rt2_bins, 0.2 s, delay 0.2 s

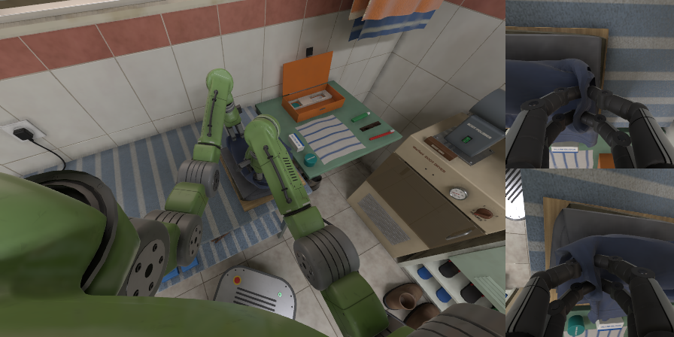R 477 111 944, 16 8 -98, 63 76 16, 0, tips 17 -5 144, 18 11 143, -18 16 145, -18 2 144. L 633 248 948, 12 -10 -99, 76 65 3, 1, tips 19 2 143, 18 -14 144, -18 -22 146, -18 -6 142. Base. Camera 103 21 1541, 53 15 -83, 27 -96 0

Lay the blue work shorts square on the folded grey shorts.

0 123 134 117 127 130 128 255 128 128 128 128 128 128 128 128 128 128 128 128 123 134 117 127 130 128 255 128 128 128 128 128 128 128 128 128 128 128 128 128 128 128
